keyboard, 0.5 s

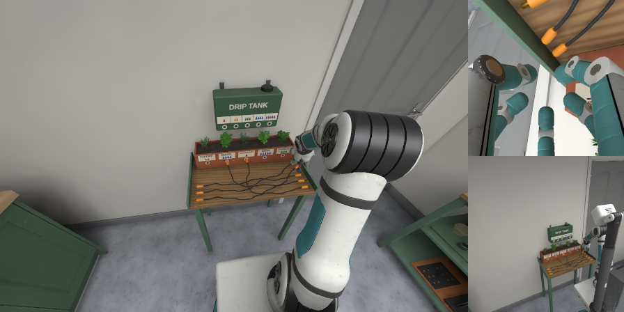R 371 601 631, 30 82 49, -34 -39 86, 40, tips 0 -28 146, 27 -9 146, 16 22 146, -16 22 147, -26 -9 146. Base. Camera 732, 0 68 73, 100 0 0

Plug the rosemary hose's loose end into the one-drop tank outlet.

> a15 f13 s9 k4 q2 j4
